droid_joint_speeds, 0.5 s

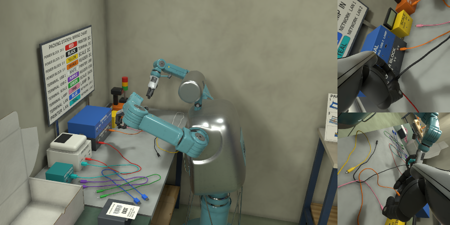R joints 140 75 -96 100 -50 83 117, 486 -327 198, 26 0 -97, -1 100 0, 12, tips 18 28 106, 17 66 108, 6 43 74. L joints 135 16 -104 99 80 -64 50, 570 -9 120, 10 18 -98, -81 58 2, 1, tips 18 -35 106, 19 -56 108, 6 -44 63. Torso joints 142. Base. Camera -11 1639 974, 17 -90 -40, -98 -20 4

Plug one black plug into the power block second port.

[0.00, 0.00, 0.00, 0.00, 0.00, 0.00, 0.00, 0.87, 0.000, 0.000, 0.000, 0.000, 0.000, 0.000, 0.000, 0.000, 0.000, -0.25, 0.02, 0.16, -0.38, 0.28, 0.23, -1.15, 1.00, 0.000, 0.000, 0.000, 0.000, 0.000, 0.000, 0.000, 0.000, 0.000, 0.000, 0.000, 0.000, 0.000]
